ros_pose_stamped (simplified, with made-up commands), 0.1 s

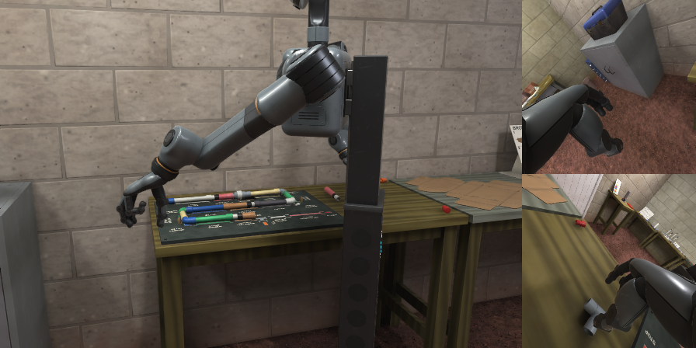R -74 -407 78, -1 0 -100, -85 53 1, 42, tips 17 7 123, 27 86 125, 6 44 75, -13 40 66. L 385 456 184, 0 1 -100, -99 -14 0, 56, tips 16 -11 123, 27 -83 124, 6 -83 124, -13 -40 67. Base. Camera -176 1362 543, 28 -93 -23, -96 -28 0
right_pose: {position: {x: -0.0742, y: -0.4070, z: 0.0782}, orientation: {x: 0.484, y: -0.875, z: -0.004, w: 0.004}}
right_gripper: {position: 0.0419}
right_thumb: {thumb_x: 0.0168, thumb_y: 0.0067, thumb_z: 0.1234}
right_index: {index_x: 0.0272, index_y: 0.0863, index_z: 0.1251}
right_middle: {middle_x: 0.0056, middle_y: 0.0439, middle_z: 0.0748}
right_ring: {ring_x: -0.0131, ring_y: 0.0399, ring_z: 0.0664}
left_pose: {position: {x: 0.3847, y: 0.4559, z: 0.1839}, orientation: {x: -0.754, y: 0.656, z: 0.004, w: 0.004}}
left_gripper: {position: 0.0560}
left_thumb: {thumb_x: 0.0164, thumb_y: -0.0108, thumb_z: 0.1231}
left_index: {index_x: 0.0269, index_y: -0.0833, index_z: 0.1242}
left_middle: {middle_x: 0.0056, middle_y: -0.0834, middle_z: 0.1243}
left_ring: {ring_x: -0.0131, ring_y: -0.0401, ring_z: 0.0667}
base: {forward: 0.0000, left: 0.0000, turn_left: 0.000}

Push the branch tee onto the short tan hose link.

right_pose: {position: {x: -0.0711, y: -0.4061, z: 0.0782}, orientation: {x: 0.551, y: -0.834, z: -0.004, w: 0.004}}
right_gripper: {position: 0.0363}
right_thumb: {thumb_x: 0.0168, thumb_y: 0.0101, thumb_z: 0.1234}
right_index: {index_x: 0.0271, index_y: 0.0824, index_z: 0.1251}
right_middle: {middle_x: 0.0056, middle_y: 0.0438, middle_z: 0.0746}
right_ring: {ring_x: -0.0132, ring_y: 0.0403, ring_z: 0.0659}
left_pose: {position: {x: 0.3849, y: 0.4557, z: 0.1840}, orientation: {x: -0.754, y: 0.656, z: 0.005, w: 0.004}}
left_gripper: {position: 0.0564}
left_thumb: {thumb_x: 0.0163, thumb_y: -0.0107, thumb_z: 0.1231}
left_index: {index_x: 0.0273, index_y: -0.0833, index_z: 0.1243}
left_middle: {middle_x: 0.0056, middle_y: -0.0837, middle_z: 0.1243}
left_ring: {ring_x: -0.0131, ring_y: -0.0401, ring_z: 0.0668}
